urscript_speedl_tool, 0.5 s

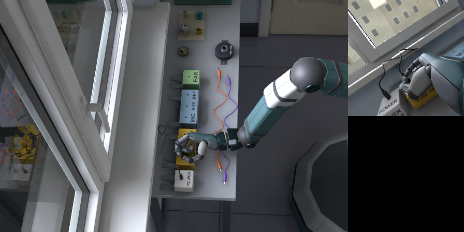R -106 1708 799, -69 19 -69, -72 -13 68, 0, tips 18 37 105, 19 55 107, 7 45 63. Camera 1766, -6 87 49, 100 7 0

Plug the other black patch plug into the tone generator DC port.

speedl(in_tool([-0.005, 0.002, -0.008, 0.07, -0.33, 0.12]), a=5)
rq_move(255)
set_thumb([0.000, 0.000, 0.000])
set_index([0.000, 0.000, 0.000])
set_middle([0.000, 0.000, 0.000])
